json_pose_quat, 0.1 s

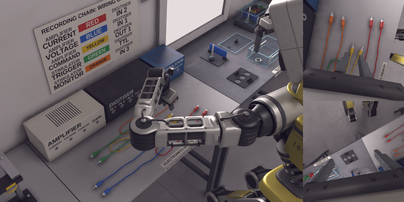R 340 -150 1088, 0 0 -100, 0 100 0, 110. L 425 251 869, 10 -33 -94, -96 -30 0, 27. Base. Camera -405 785 1821, 64 -35 -69, -48 -88 0
{"right": {"position": [0.340, -0.150, 1.088], "rotation": [0.000, 0.000, -1.000, 0.000], "gripper": 0.110}, "left": {"position": [0.425, 0.251, 0.869], "rotation": [0.103, 0.792, -0.585, 0.140], "gripper": 0.027}, "base": [0.000, 0.000, 0.000]}

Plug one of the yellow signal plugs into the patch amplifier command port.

{"left": {"position": [0.429, 0.246, 0.845]}}
